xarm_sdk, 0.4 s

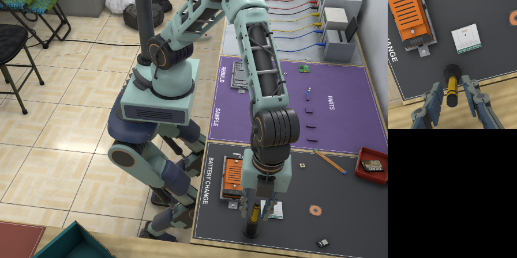R 318 -455 99, -1 1 -100, 100 0 -1, 35. Base. Camera 246 -943 856, -11 69 -72, 99 15 0
arm.set_servo_cartesian([317.9, -454.5, 99.3, -179.3, -0.4, 90.2])
arm.set_gripper_position(218)
base.move(0.0, 0.0, 0.0)

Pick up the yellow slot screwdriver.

arm.set_servo_cartesian([317.7, -454.5, 84.6, -179.3, -0.3, 90.2])
base.move(0.1, 0.1, 0.0)
